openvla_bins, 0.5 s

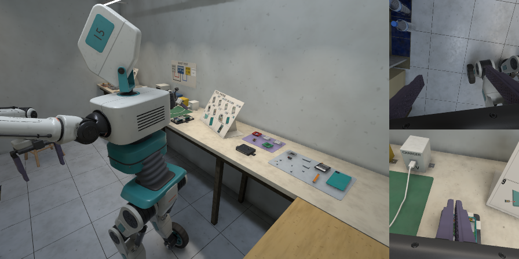R -77 -198 1724, 56 37 74, 67 34 -67, 4. L -667 179 835, -3 91 42, 53 -35 77, 128. Base. Camera 1446, 2 -91 -42

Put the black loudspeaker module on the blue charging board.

150 56 77 128 111 120 88 128 128 128 128 128 128 255 128 128 128
